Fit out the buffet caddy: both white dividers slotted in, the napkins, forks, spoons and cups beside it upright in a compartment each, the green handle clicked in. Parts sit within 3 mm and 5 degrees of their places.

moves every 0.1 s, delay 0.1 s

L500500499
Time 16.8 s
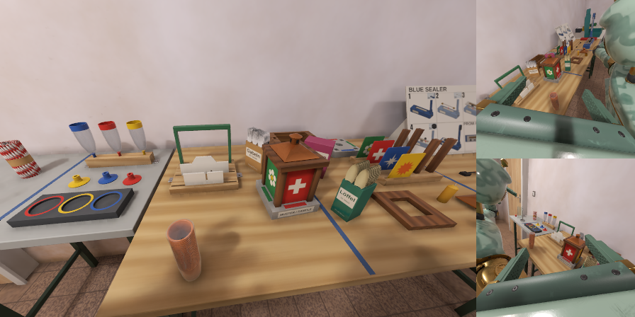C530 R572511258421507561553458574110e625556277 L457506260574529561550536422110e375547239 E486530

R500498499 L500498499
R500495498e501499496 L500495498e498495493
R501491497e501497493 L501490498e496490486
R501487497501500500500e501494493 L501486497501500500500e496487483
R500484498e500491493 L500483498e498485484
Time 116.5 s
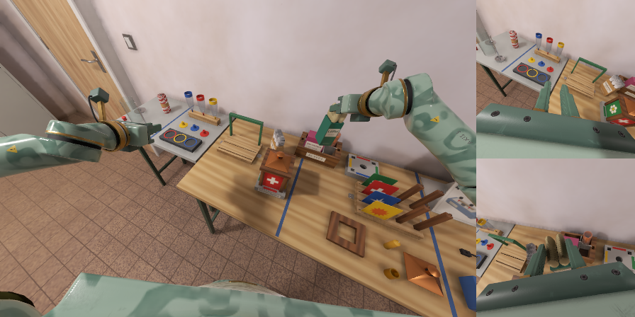C549 R587572372504560580600501495039e620563269 L436577349516549585598501480019e367541262 E506549

R542516526500519500500e496472515
R544518520500518500500e494479514
R543518516500517500500e492486513
R534516510500514500500e492493510
R525513505500509499500e495495507
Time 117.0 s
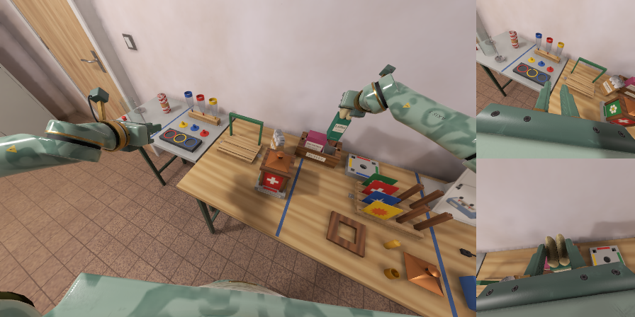C549 R607580385530560574592501462039e617550277 L436576349516549585598501480019e367541262 E506549

R514508502500505499500
R506503500499502500500
hold
hold
hold
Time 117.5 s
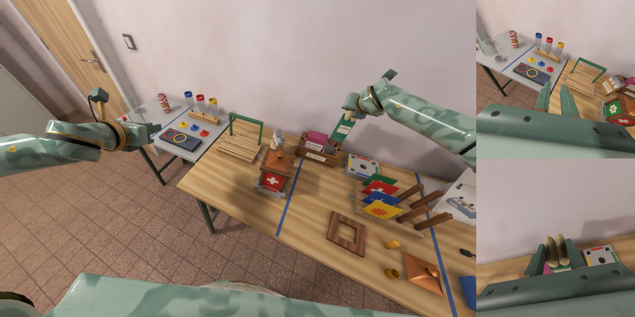C549 R613583387537560571588501453039e615548279 L436576349516549585598501480019e367541262 E506549

hold
hold
R501509499
R502519499501500500500
R501528499
R501531499
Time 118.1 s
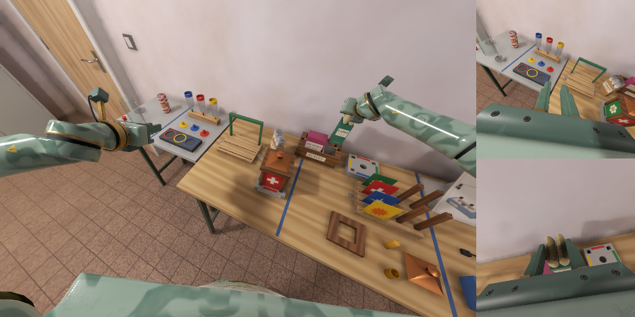C549 R614589387537560571588501453039e615550279 L436576349516549585598501480019e367541262 E506549

R500533499
R499532499
R499529500
R500527499
R500526499
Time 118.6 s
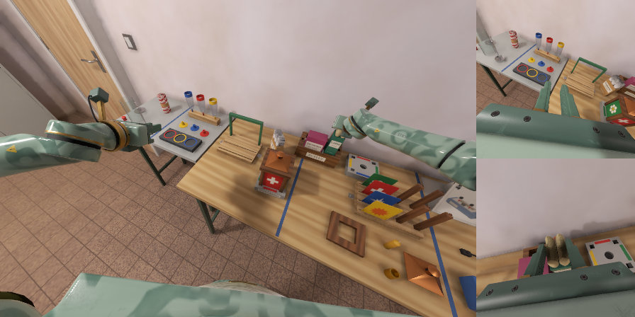C549 R614606387537560571588501453039e613554280 L436576349516549585598501480019e367541262 E506549

R500524499
R500521499
R499516500
R500512500
R500509499
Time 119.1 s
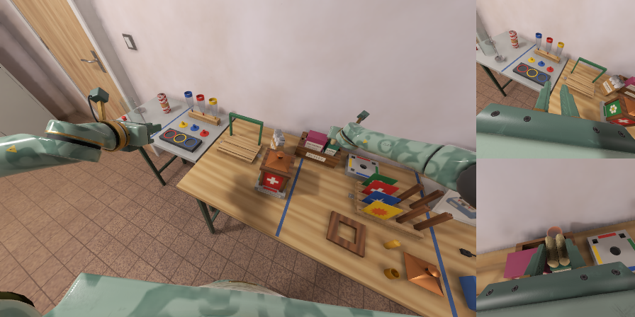C549 R614617387537560571588501453039e609556283 L436576349516549585598501480019e367541262 E506549

hold
hold
hold
R500500500500500500513
hold
hold
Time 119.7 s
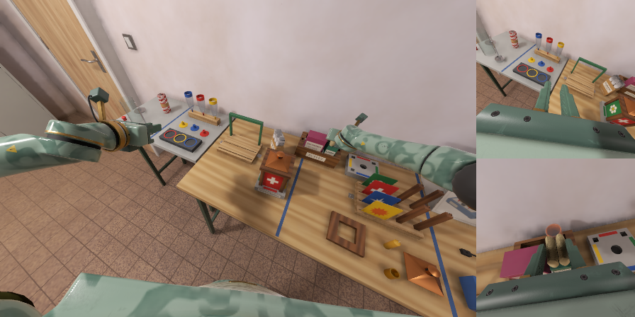C549 R614619387537560571588501453050e608557283 L436576349516549585598501480019e367541262 E506549

hold
hold
hold
R501490499e503491500
R499480499500499500500e507484499
R490471499499497500500
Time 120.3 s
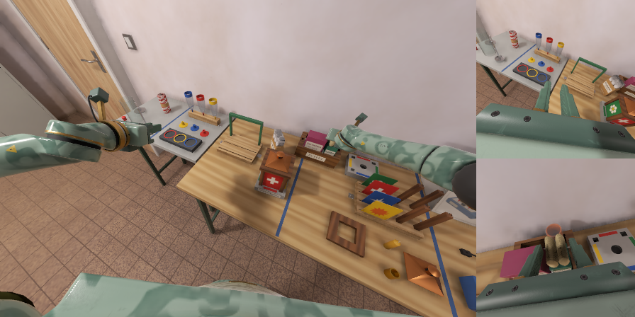C549 R614618387537560571588501453052e608556283 L436576349516549585598501480019e367541262 E506549

R479468498498494501500
R466469497497491501500
R455475496495488501512
R449484495495487501500
R446492495495486502500
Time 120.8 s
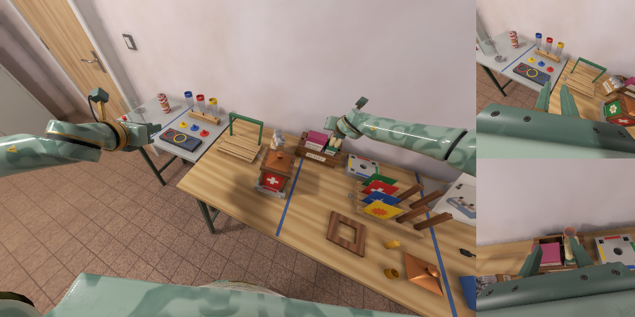C549 R601603386527563573594500465064e612546283 L436576349516549585598501480019e367541262 E506549

R445498494495486502500e490492510
R444500494495486501500
R445503494495486501500
R445507494494487501500
R449510494494487501500
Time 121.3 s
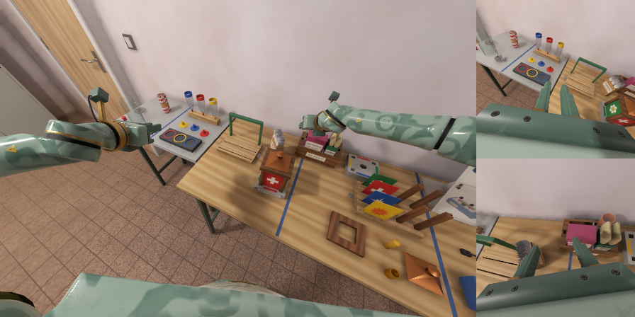C549 R572601383508570571599500489064e607542287 L436576349516549585598501480019e367541262 E506549

R455512494495488501500
R467512495497491500500
R478509497498494500500
R489504498
R496501499
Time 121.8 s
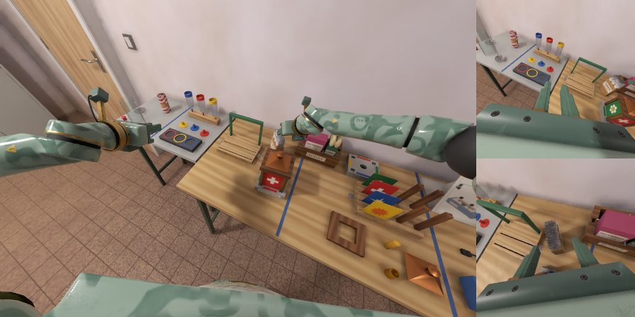C549 R551607381495575566600500508064e599545292 L436576349516549585598501480019e367541262 E506549

hold
hold
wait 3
R499504508
R498510516500501500500e484505507
R498515522500502500500
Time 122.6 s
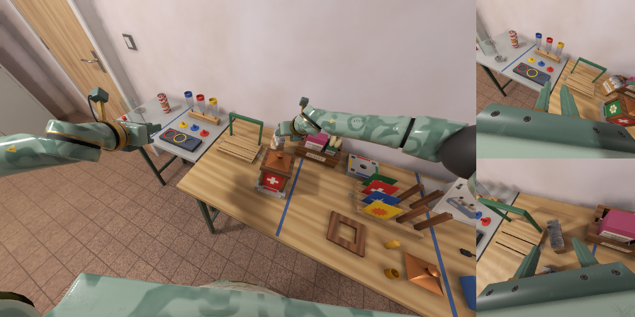C549 R550608382494575566600500508064e597546293 L436576349516549585598501480019e367541262 E506549

R498516524500502500500
R498518521500502500500
R498519516501502500492
R499518510
R499516505
